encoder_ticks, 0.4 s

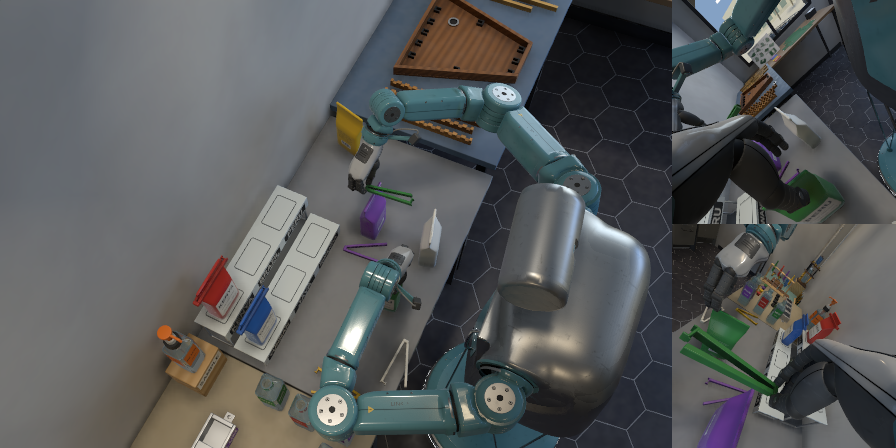R joints 85 43 -65 87 102 -75 -33, 529 -163 257, -2 1 -100, 26 97 0, 6, tips 14 34 124, 21 58 126, 4 50 123. L joints 95 34 -88 123 86 -55 4, 357 5 215, 0 0 -100, -8 100 0, 62, tips 15 -8 124, 21 -85 126, 4 -85 126. Torso joints 314. Base. Camera 155 553 1641, 25 -38 -89, -89 -45 -6
3020,2533,1306,3040,3203,1189,1675,6,14,34,124,21,58,126,4,50,123,3127,2440,1042,3449,3030,1427,2092,62,15,-8,124,21,-85,126,4,-85,126,314,0,0,2048

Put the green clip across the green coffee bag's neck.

2966,2712,1358,3131,3268,1156,1535,0,18,47,121,20,44,121,4,51,123,3124,2439,1040,3447,3028,1428,2091,62,16,-8,124,21,-85,126,4,-85,126,316,0,0,2048
